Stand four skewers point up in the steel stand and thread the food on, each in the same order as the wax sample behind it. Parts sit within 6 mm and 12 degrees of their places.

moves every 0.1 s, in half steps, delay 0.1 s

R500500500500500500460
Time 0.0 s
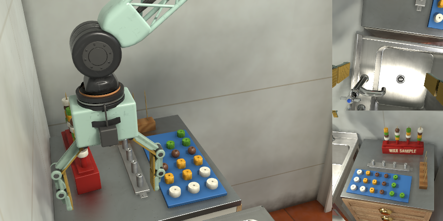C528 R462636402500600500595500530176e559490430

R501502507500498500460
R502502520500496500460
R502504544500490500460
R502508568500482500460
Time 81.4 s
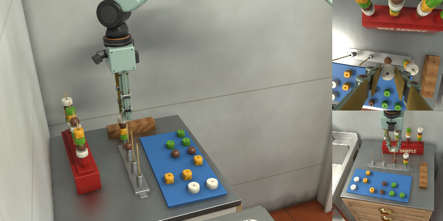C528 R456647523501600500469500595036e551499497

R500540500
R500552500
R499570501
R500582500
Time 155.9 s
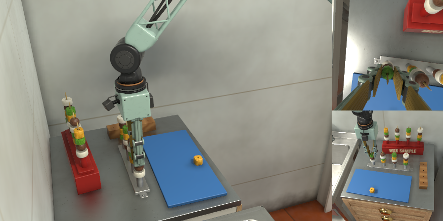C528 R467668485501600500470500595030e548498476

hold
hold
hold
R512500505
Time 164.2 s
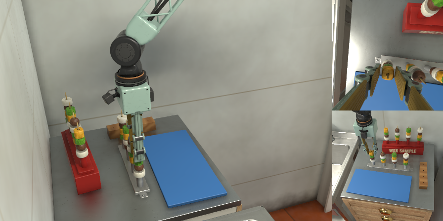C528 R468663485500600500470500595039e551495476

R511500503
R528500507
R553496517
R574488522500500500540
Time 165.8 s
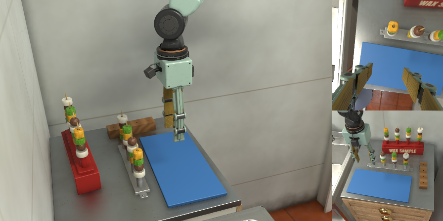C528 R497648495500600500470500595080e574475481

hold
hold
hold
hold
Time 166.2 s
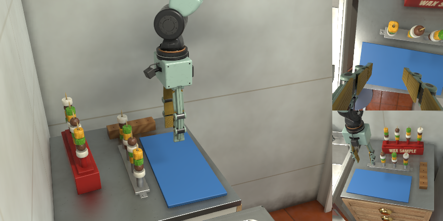C528 R497648495500600500470500595080e574475481

hold
hold
hold
hold
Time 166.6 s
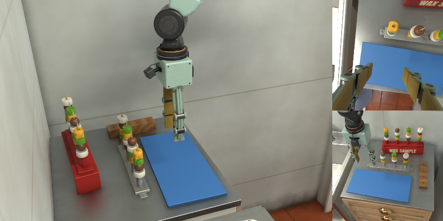C528 R497648495500600500470500595080e574475481

done
